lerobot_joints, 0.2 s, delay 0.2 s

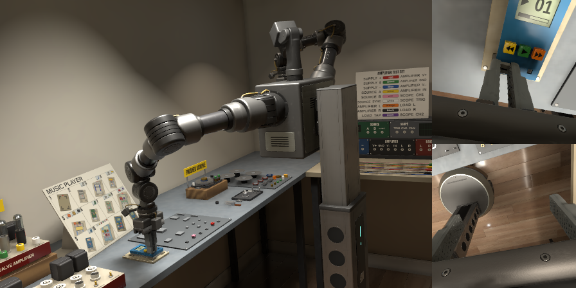R joints 9 135 5 129 -69 43 135, 305 -465 436, 0 0 -100, 0 -100 0, 110. L joints 87 73 -120 100 -57 -6 -62, 386 538 35, 0 0 -100, 4 -100 0, 11. Torso joints 791. Base. Camera -643 1602 623, 55 -82 -16, -83 -55 -9
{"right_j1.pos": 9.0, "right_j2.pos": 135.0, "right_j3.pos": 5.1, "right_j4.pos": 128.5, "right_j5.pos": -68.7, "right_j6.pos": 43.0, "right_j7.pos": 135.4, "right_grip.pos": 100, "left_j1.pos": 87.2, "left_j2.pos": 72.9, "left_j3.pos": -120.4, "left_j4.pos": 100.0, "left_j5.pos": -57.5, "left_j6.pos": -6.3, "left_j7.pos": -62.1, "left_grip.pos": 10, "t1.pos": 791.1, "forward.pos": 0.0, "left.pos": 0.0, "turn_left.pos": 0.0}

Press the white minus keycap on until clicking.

{"right_j1.pos": 8.9, "right_j2.pos": 135.0, "right_j3.pos": 5.1, "right_j4.pos": 128.5, "right_j5.pos": -68.7, "right_j6.pos": 43.0, "right_j7.pos": 135.4, "right_grip.pos": 100, "left_j1.pos": 87.0, "left_j2.pos": 72.8, "left_j3.pos": -120.5, "left_j4.pos": 99.9, "left_j5.pos": -57.3, "left_j6.pos": -6.4, "left_j7.pos": -62.6, "left_grip.pos": 24, "t1.pos": 791.2, "forward.pos": 0.1, "left.pos": 0.0, "turn_left.pos": 0.0}
